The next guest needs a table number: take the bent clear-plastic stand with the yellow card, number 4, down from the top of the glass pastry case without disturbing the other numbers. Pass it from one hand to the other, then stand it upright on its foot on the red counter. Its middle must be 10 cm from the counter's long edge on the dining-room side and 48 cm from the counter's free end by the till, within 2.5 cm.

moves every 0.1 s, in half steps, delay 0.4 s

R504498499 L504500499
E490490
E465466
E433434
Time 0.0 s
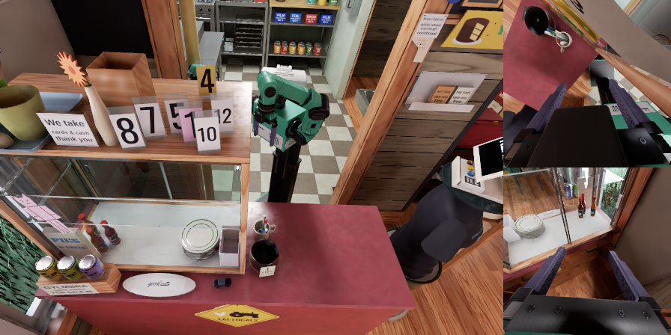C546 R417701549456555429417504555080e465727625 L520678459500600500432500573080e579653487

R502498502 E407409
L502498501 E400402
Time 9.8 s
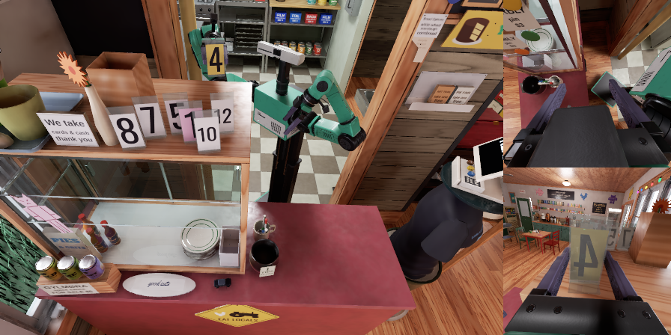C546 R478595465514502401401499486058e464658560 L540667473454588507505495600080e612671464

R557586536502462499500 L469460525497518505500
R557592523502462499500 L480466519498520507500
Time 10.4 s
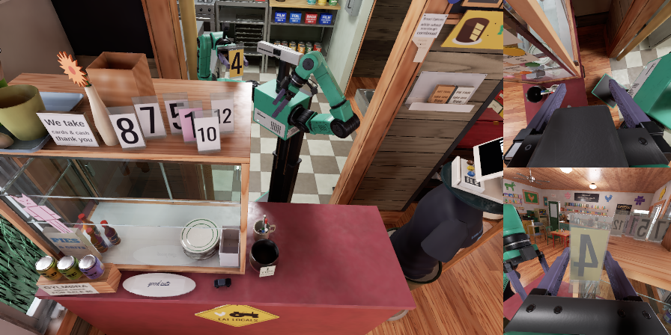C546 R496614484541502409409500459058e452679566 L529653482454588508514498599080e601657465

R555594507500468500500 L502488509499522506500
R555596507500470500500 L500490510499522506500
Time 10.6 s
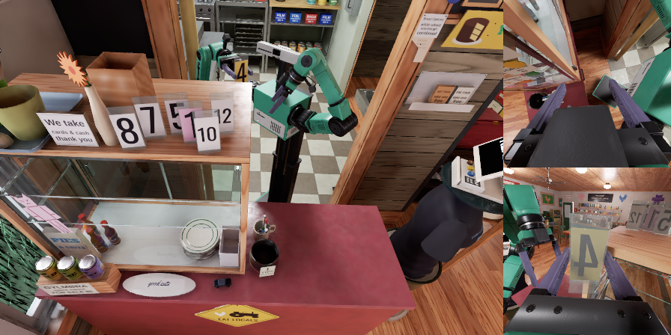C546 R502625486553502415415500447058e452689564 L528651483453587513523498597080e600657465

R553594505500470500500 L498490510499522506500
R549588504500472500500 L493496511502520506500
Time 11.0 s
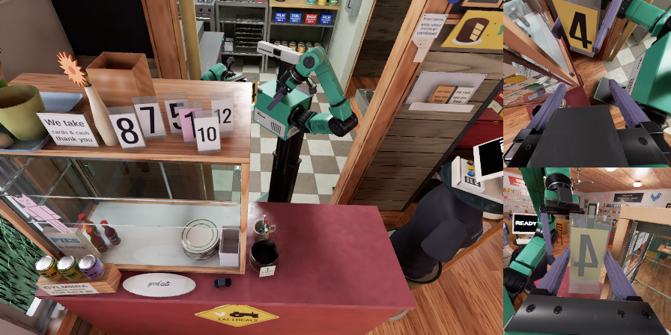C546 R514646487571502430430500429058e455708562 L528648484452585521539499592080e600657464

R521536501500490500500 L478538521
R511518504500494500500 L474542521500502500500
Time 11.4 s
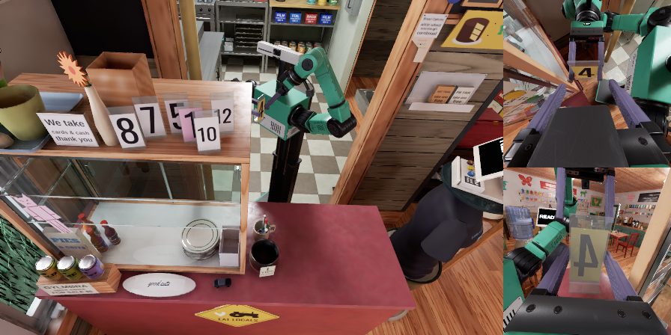C546 R524663487583502444444500417058e461720561 L526649486452583529552500586080e599659463

L490516510
L495508507
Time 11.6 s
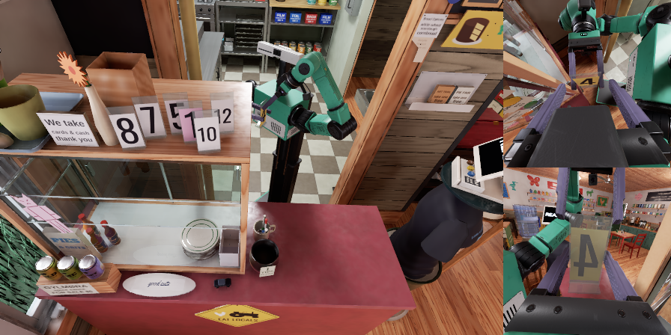C546 R526667486585502447447500415058e462722561 L523653488452583529553501585080e599660462

R503498503
hold
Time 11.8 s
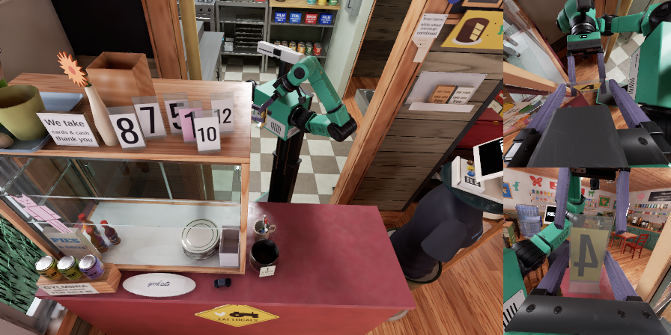C546 R526667487585502448448500415058e462722561 L521657489452583529553500585080e600661461

hold
hold
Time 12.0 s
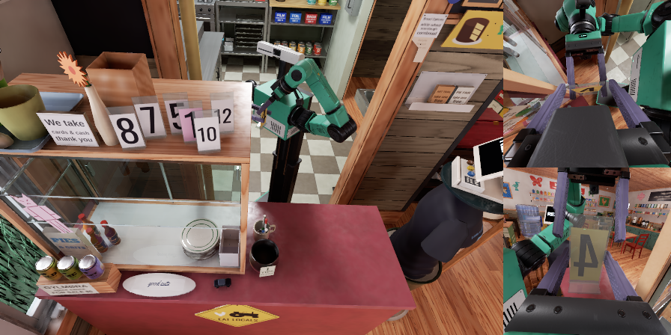C546 R525667487585502448448500415058e462722561 L520659490452583530553500585080e600662461

hold
hold
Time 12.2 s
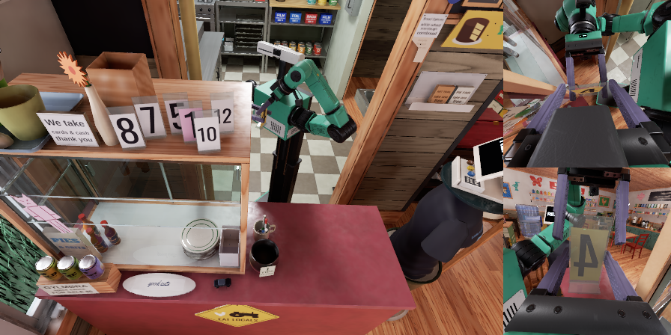C546 R526667486585502448448500415058e462722561 L520659490452583530553500585080e600662461

L499498506
hold
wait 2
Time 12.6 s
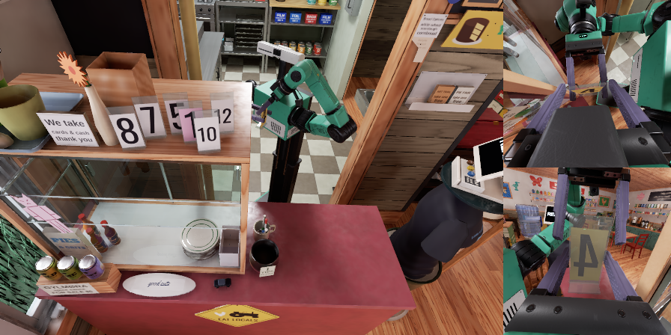C546 R526667486585502448448500415058e462722561 L520659490452583530553500585080e600662461

E506508
E522530
E546563
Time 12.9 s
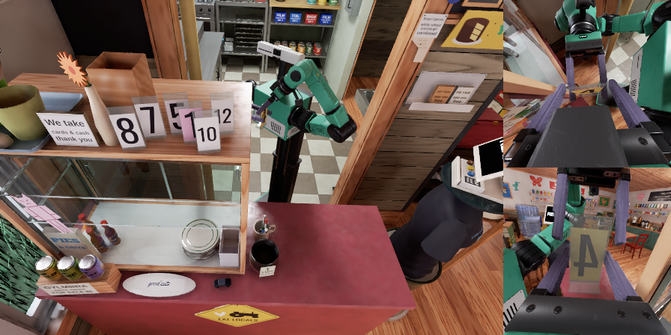C546 R526667486585502448448500415058e462722561 L520659490452583530553500585080e599662461

E571596
L502500503 E590622
E600634
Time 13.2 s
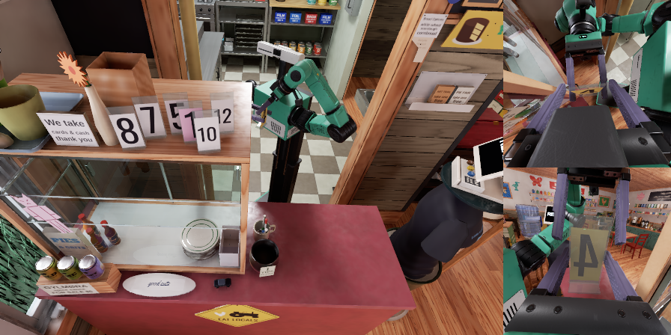C546 R526667487585502448448500415058e462722561 L520659490452583530553500585080e599662461

R500498504 E598632
E585615
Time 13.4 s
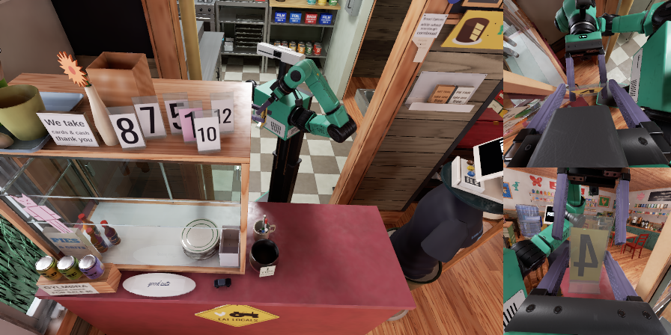C546 R526667487585502448448500415058e462722561 L520659490452583530553500585080e599662461

E563586
hold
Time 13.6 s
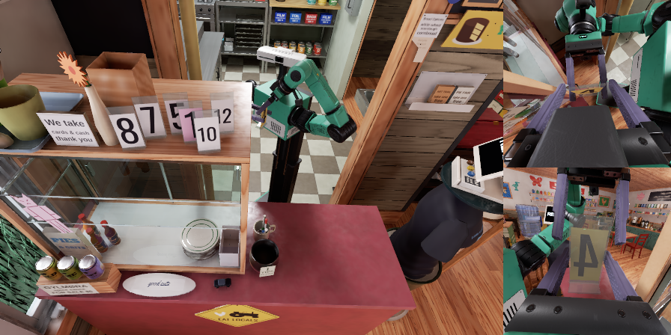C546 R525667486585502448448500415058e462722561 L520659490452583530553500585080e600662461

hold
L500498504
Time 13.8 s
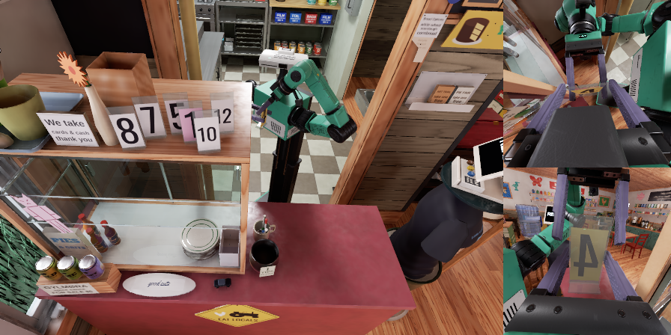C546 R525667487585502448448500415058e462722561 L520659490452582530553500585080e600662461

hold
hold
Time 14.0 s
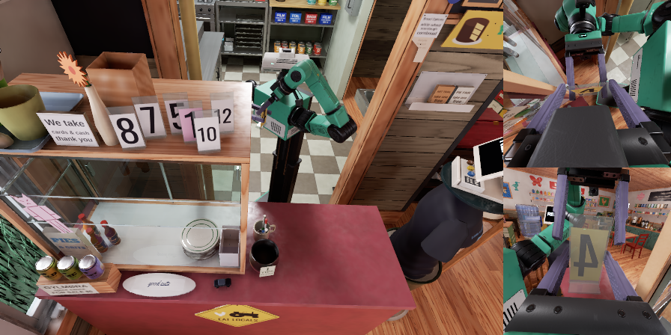C546 R525667487585502448448500415058e462722561 L520659490452582530553500585080e600662461

hold
hold
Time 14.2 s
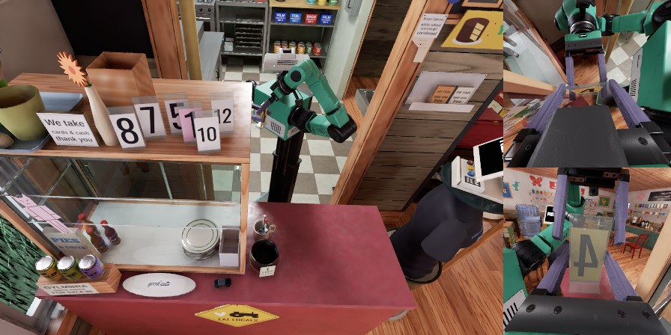C546 R525667487585502448448500415058e462722561 L520659490452583530553500585080e600662461

L502498504500500500460
L500498504500500500460
L500500504500500500460
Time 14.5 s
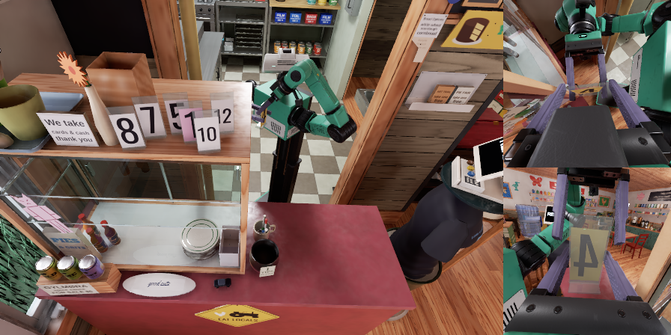C546 R525667487585502448448500415058e462722561 L520659490452583530553500585080e600662461

L500500504500500500460
L502500504500500500490
R500498502 L502500504500500500490
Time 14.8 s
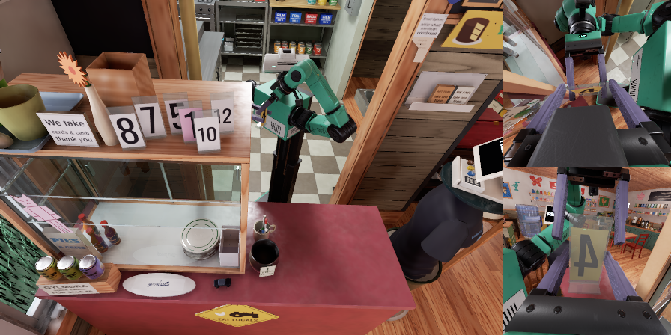C546 R525667487585502448448500415058e462722561 L520659490452582530553500585065e600662461

L502500504500500500490
hold
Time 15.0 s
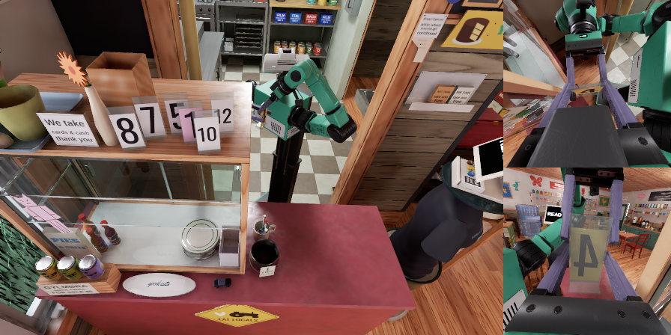C546 R525667487585502448448500415058e462722561 L520659490452582530553500585059e600662461

hold
hold
hold
R500498502500502500521
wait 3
R496500508
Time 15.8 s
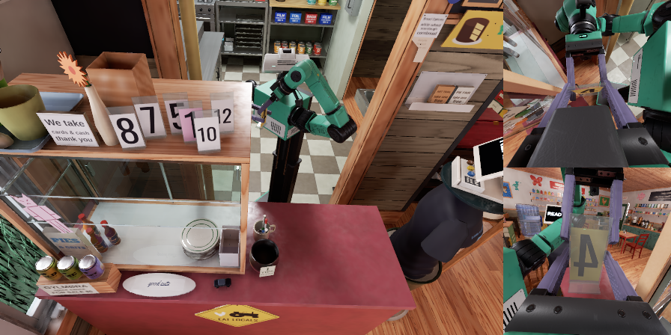C546 R525667487585502448448500415058e462722561 L520659490452582530553501585059e600662461

R484500516
R468498525
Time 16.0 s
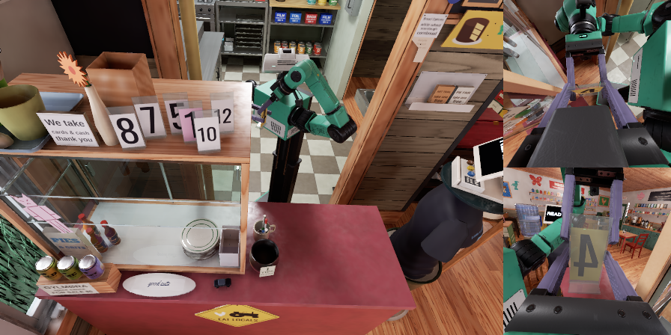C546 R525667486585502447447500415078e462722561 L520659490452582530553500585059e600662461

R451496535 L502500502500498500500
R443496541 L506506494500494500500
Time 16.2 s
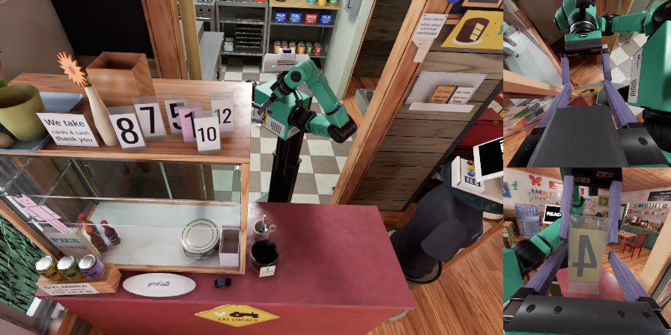C546 R525667486585502447447500415079e462722562 L520659490452582530553500585059e600662461

R455496535 L518522478498486500500
R474496526 L531538458498478500500
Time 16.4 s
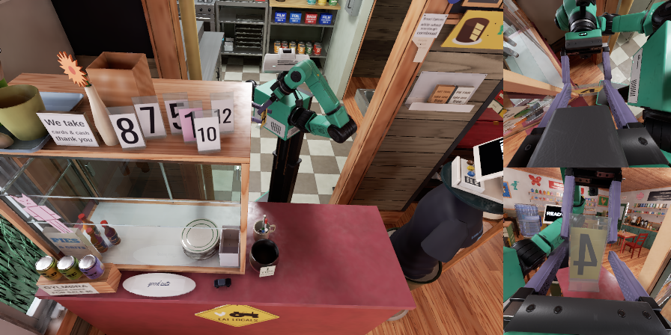C546 R523667488585502447447500415079e461723564 L520659490452582530553500585059e600662461

R492496512 L545552439500472500500
L553560427500468498500
